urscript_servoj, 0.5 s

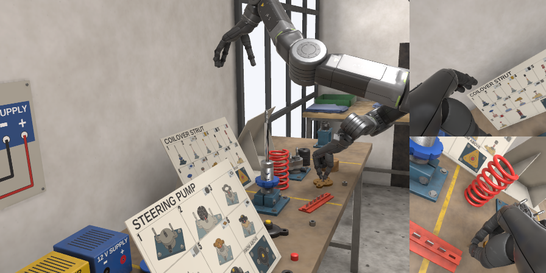R joints 47 38 -76 131 17 -105 92, 360 -127 79, -1 -1 -100, 96 -27 -1, 0, tips 15 40 124, 16 53 125, 6 44 65, -10 40 57, -21 40 52. L joints 105 3 -50 51 46 -101 35, 614 48 502, 0 0 -100, -100 0 0, 96, tips 15 12 123, 21 -106 124, 4 -106 125, -13 -107 122, -28 -104 102. Torso joints 320. Base. Camera 78 1254 567, 47 -85 -23, -88 -48 -5
servoj([0.8150, 0.6588, -1.3233, 2.2790, 0.2881, -1.8327, 1.6064]) # right
rq_move(255) # right
set_thumb([0.015, 0.040, 0.124]) # right
set_index([0.016, 0.053, 0.125]) # right
set_middle([0.006, 0.044, 0.065]) # right
set_ring([-0.010, 0.040, 0.057]) # right
set_little([-0.021, 0.040, 0.052]) # right
servoj([1.8282, 0.0448, -0.8699, 0.8856, 0.8105, -1.7675, 0.6115]) # left
rq_move(0) # left
set_thumb([0.015, 0.012, 0.123]) # left
set_index([0.021, -0.106, 0.124]) # left
set_middle([0.004, -0.106, 0.125]) # left
set_ring([-0.013, -0.107, 0.122]) # left
set_little([-0.028, -0.104, 0.102]) # left
set_torso([0.320])
set_base([0.000, 0.000, 0.0000])

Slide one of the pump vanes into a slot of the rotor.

servoj([1.0510, 1.0151, -1.1647, 2.2105, 0.7982, -1.3022, 0.8640]) # right
set_thumb([0.016, 0.051, 0.120]) # right
set_index([0.018, 0.041, 0.121]) # right
set_middle([0.006, 0.044, 0.063]) # right
set_ring([-0.010, 0.042, 0.056]) # right
set_little([-0.021, 0.041, 0.051]) # right
set_base([0.000, 0.000, -0.0004])
